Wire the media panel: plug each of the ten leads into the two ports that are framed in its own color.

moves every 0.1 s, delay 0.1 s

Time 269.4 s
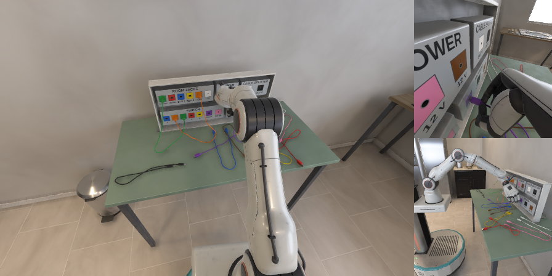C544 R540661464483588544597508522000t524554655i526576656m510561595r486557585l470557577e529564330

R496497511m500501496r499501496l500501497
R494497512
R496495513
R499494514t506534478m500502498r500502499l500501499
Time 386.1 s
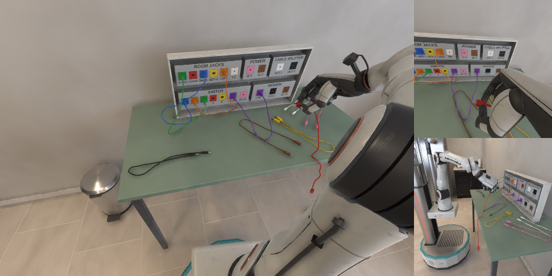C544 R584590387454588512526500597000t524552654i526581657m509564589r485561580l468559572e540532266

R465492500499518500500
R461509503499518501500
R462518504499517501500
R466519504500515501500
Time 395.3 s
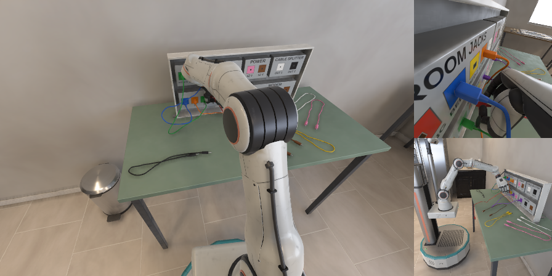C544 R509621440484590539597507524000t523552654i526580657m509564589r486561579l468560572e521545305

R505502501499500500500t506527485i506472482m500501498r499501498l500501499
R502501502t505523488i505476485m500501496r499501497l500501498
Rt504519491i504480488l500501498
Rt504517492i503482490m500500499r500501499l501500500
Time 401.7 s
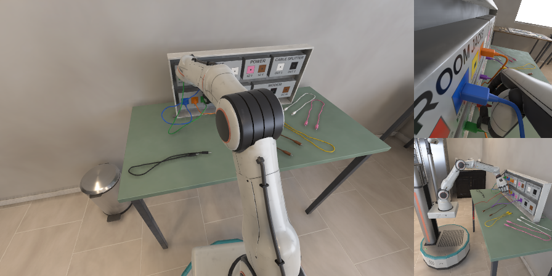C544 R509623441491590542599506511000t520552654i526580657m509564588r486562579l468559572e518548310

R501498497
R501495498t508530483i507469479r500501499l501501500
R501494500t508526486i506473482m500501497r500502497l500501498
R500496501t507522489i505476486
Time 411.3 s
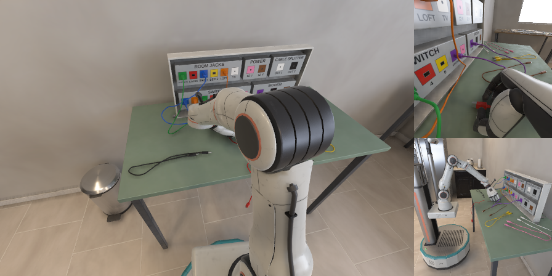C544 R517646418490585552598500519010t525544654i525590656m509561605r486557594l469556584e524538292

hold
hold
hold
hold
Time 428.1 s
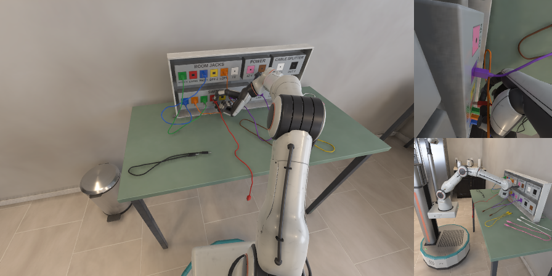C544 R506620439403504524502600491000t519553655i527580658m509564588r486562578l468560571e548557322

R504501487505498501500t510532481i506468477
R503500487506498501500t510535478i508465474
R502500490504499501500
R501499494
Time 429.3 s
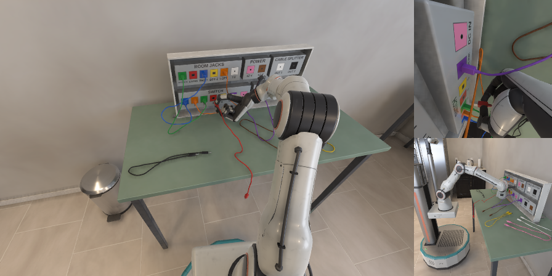C544 R508620434403501523501600497000t520553655i526580658m509565586r486562577l468561570e548554318

R498499505494503498500t506518491r500500501
R498499505494503498500t507521489i505478486m500500501
R498498505494503498500t507522489
R497498505494502499500t506519491i504480488
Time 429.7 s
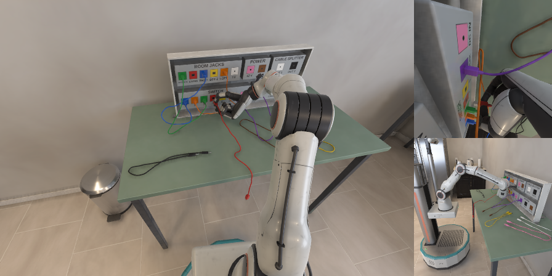C544 R507620436404507527503599488000t520553655i526580658m509564588r486562579l468560572e547555320

R497499505494502499500t507523488i505477485
R498499505495502498500t508526485i506474482
R498498504496502499500t508529483i505471479m500500501
R499499504497501500500t508526485i506474482m500500499
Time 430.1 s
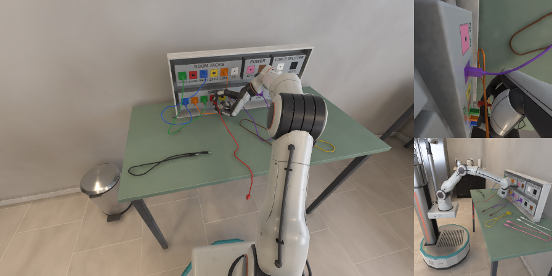C544 R506620439405511529505598480000t520553655i526580658m509565588r486562579l468560572e546557323

R499499505499501500500t507522489i505477486m500500498r500501498l501501499
R499499505t507518492i504481489r500501499
R499498503t507517492m501500500l501500500
R500499501m500500502r499499501
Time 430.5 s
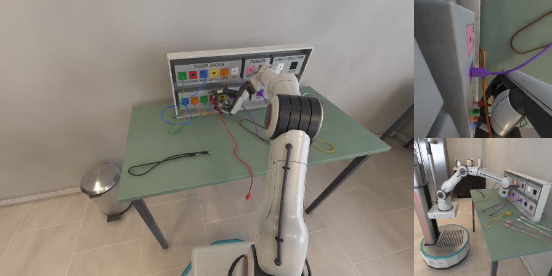C544 R505620441405512530505597477000t520553655i526580658m509565586r486562578l468561571e546559324

R500499501t507521489i505478486
Rt508524487i506475484l501499501
Rt508527484i506472481
Rt509530482i507469478
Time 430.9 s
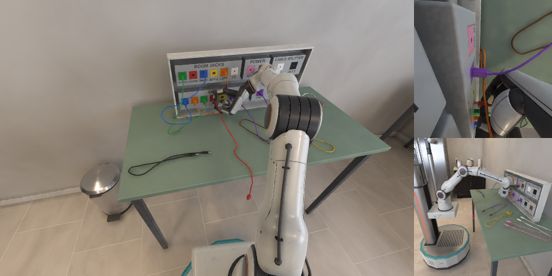C544 R505620441405512530505597478000t520553654i526580658m509565588r485561579l469559572e546559324

hold
R500499499t510533479i508467475
R500499497t510535478i508466474
R500499496
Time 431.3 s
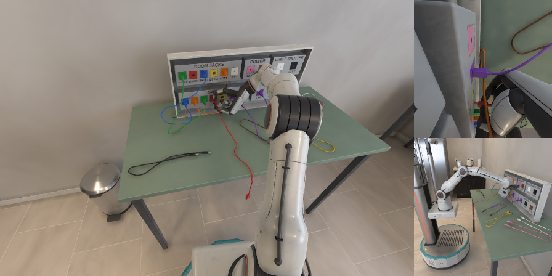C544 R505621441405512530505597478000t520553654i526580658m509565588r485561579l469559572e546559324

R499500497t509531481i507468477l500501500
R499500499t509527484i507471480m500501497r500502497l500501498
R499500501t508524487i505475484m500501496r500501497
R499499502t507520490i504479487m500501497r500502497l500501498
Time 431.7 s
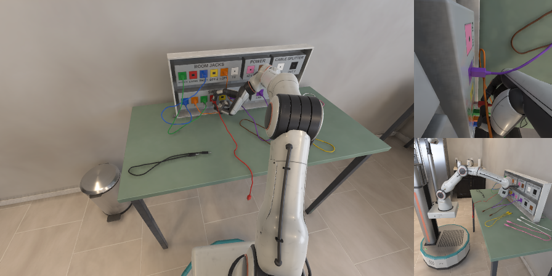C544 R505621441405512530505597478000t520553654i526580658m509565587r485562578l468560571e546559324

Rt507517492i504481489m500499500r500501500l501500500
Rt507519491i504480488m500499502r500500501l501500501
Rt508523488i505476485m500499503r500499502l501499502
Rt508526486i506474483
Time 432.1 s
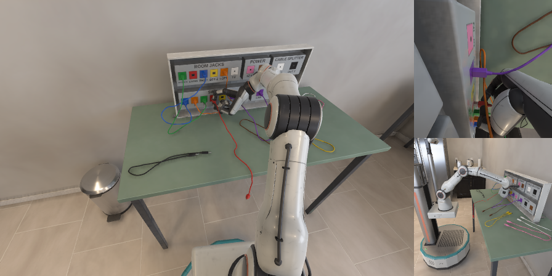C544 R505621441405512530505597478000t520553655i526580658m509565586r486562577l468560570e546559324

Rt508527484i506472481
R500499499t509530483i507470479m500500501
R500499498t510533480i508467476
R501498497t510534478i508466474
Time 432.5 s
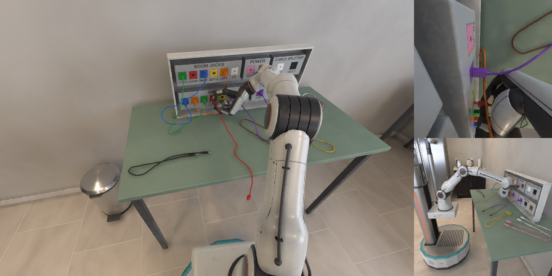C544 R505621441405512530505597478000t520553654i526580658m509564588r486561579l468560571e546559324

R503497498t509531482i507469478m500500499r500501499
R504497500t508527485i506472481m500501497r499501497l500501498
R502498501t508523488i505476485m500501496
R500499502t507519491i504480488m500501498r499501498
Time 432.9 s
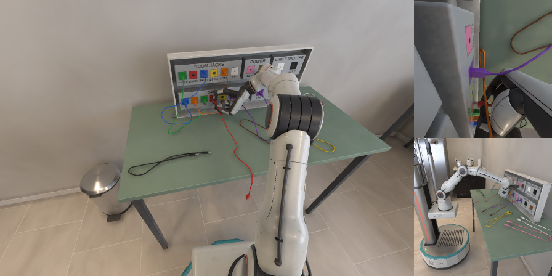C544 R506620441405512530505597478000t520553655i526580658m509565587r485562577l468560570e546559324

R500499501t507517492i504481489m500500501r500500501l501500501
Rt507518491m500499503l501499502
Rt507522489i505477486r500500502
Rt507520490i505479487
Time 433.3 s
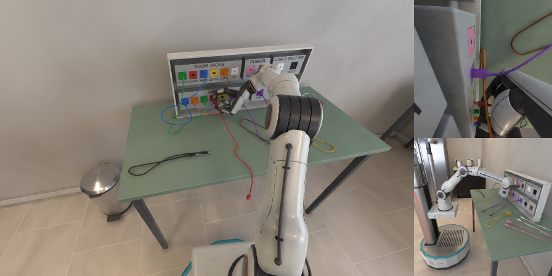C544 R506620442405512530505597478000t520553655i526580658m509565587r485562578l468560571e546559324

Rt506518492i504481489
Rl501500500
R499500499
hold
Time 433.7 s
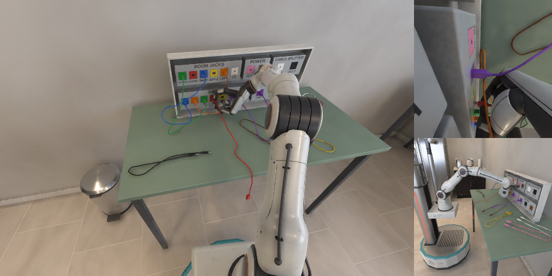C544 R506620442405512530505597478000t520553655i526580658m509564588r485562579l468560572e546559324

R498501500
hold
R498499501t507521490i504478487m500500501r500499500l501500501
R498497501t508524487i505475484
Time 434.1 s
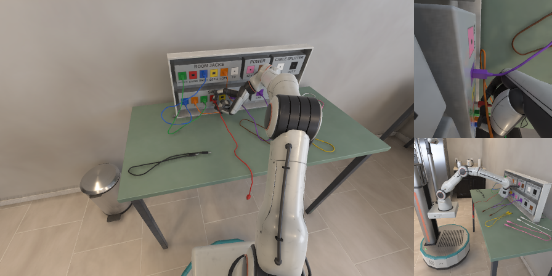C544 R505621442405512530505597478000t520553655i526580658m509565588r485562579l468560572e546559325

R499497501t509528484i506472481
R500497501t509531482i506470478
R501498502500499500500t509534479i507467475
R501500502t510535478i508466474
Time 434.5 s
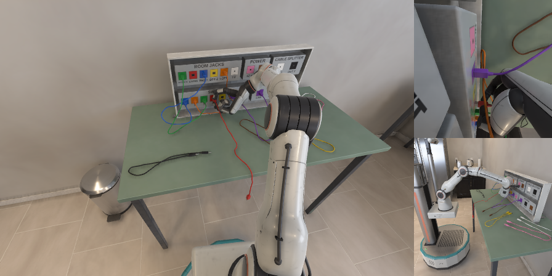C544 R505620442405512530505597478000t520553655i526580658m509565589r485561579l468560572e546560325

R500501502
R500503501
R499503501
R498502500
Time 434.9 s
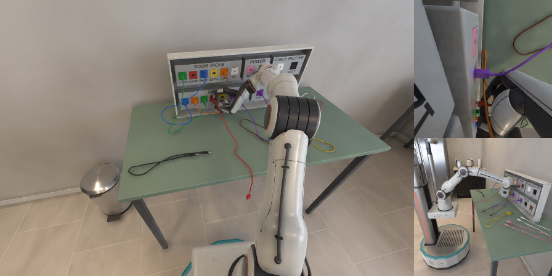C544 R505621443405512530505597478000t520553655i526580658m509565589r485561579l468560572e546560326

hold
R499500499
hold
R500500500
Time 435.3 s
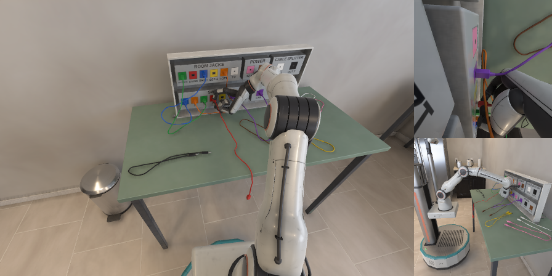C544 R505620443405512530505597478000t520553655i526580658m509565589r485561579l468560572e546560325

hold
hold
R499501500
R499502500
R499503500
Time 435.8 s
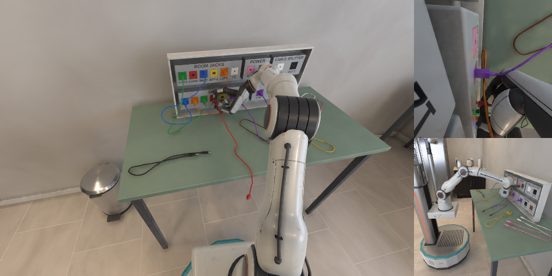C544 R505620443405512530505597478000t520553655i526580658m509565589r485561579l468560572e546560326

R498503501
R498502501
R497500501
R498498501
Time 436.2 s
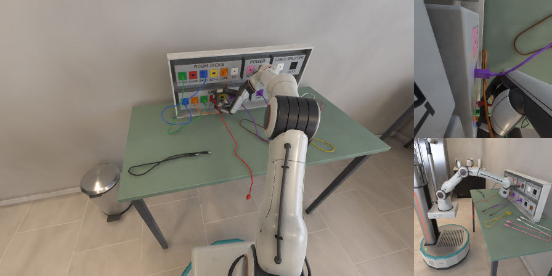C544 R505621443405512530505597478000t520553655i526580658m509565589r485561579l468560572e546560326

R499497502
R500498502
R501500502
R501502503
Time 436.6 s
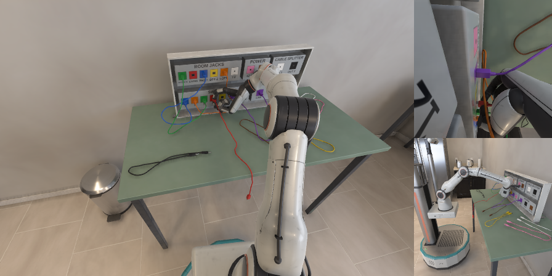C544 R505620443405512530505597478000t520554654i526580658m509565589r485561579l468560572e546561326

R500504503
R499504502
R497504501
R497502501
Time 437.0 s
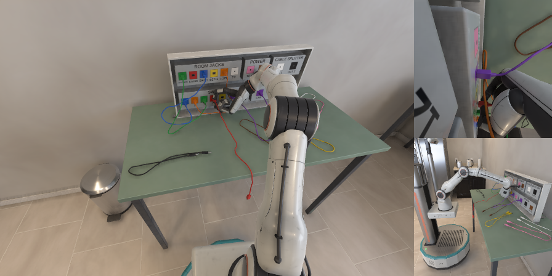C544 R505621444405511530505598478000t519553654i526580658m509565589r485561579l468560572e546561326

R497500501
R498500501
R499501501
hold
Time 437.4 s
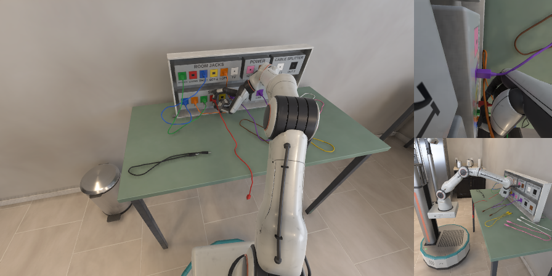C544 R505620444405512530505597478000t519554654i526580658m509565589r485561579l468560572e546561326

hold
R499500500
R500499500t510534478
Rt509525485i506474482m500498504r500499502l501499502
Rt506508495i502491493m500499508r500498505l502497507
Rt505496500i500504498m500498514r500497511l501498508
R500498500t505494500i499507498r500498508l500498505
